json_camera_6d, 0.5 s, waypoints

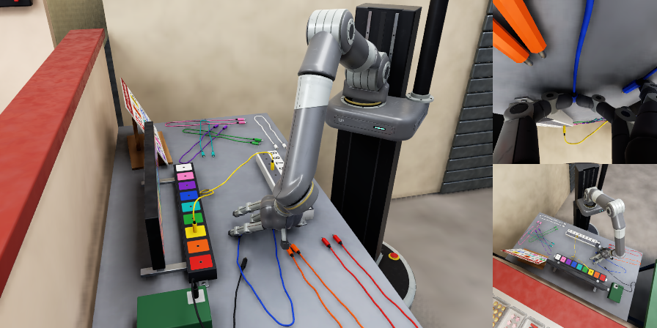R 74 177 1182, -14 41 90, -99 -6 -12, 4, tips 0 -16 159, 30 114 165, 0 12 161, -30 102 173. Base. Camera 1535, -1 -88 -48
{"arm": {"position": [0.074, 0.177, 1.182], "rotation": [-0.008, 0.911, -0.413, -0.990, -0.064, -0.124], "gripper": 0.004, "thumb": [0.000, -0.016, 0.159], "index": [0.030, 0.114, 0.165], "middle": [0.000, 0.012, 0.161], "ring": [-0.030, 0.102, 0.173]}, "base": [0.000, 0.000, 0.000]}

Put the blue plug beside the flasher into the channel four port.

{"arm": {"position": [0.075, 0.140, 1.163], "rotation": [0.007, 0.917, -0.400, -0.991, -0.047, -0.126], "gripper": 0.000, "thumb": [0.000, 0.001, 0.147], "index": [0.030, 0.100, 0.174], "middle": [0.000, -0.014, 0.142], "ring": [-0.030, 0.095, 0.177]}, "base": [0.001, 0.000, 0.000]}
